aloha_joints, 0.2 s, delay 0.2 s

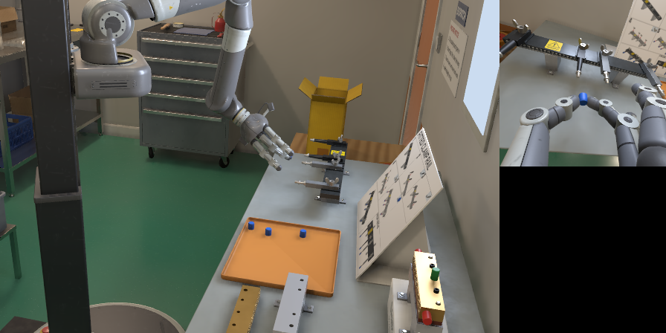R joints -7 69 16 115 77 -84 92, 616 22 82, 68 -50 -54, -46 -86 21, 10, tips 0 -17 175, 30 94 176, 0 16 177, -30 95 176. Torso joints 984. Base. Camera -48 -1534 730, 30 87 -38, 95 -31 5
[-0.121, 1.203, 0.281, 2.004, 1.348, -1.465, 1.606, 0.06, 0.000, -0.017, 0.175, 0.030, 0.094, 0.176, 0.000, 0.016, 0.177, -0.030, 0.095, 0.176, 0.984, 0.000, 0.000, 0.000]

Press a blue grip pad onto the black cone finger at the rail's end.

[-0.270, 1.324, 0.303, 1.767, 1.447, -1.625, 1.769, 0.00, 0.000, -0.006, 0.171, 0.030, 0.092, 0.177, 0.000, -0.004, 0.169, -0.030, 0.092, 0.178, 0.984, 0.000, 0.000, 0.000]
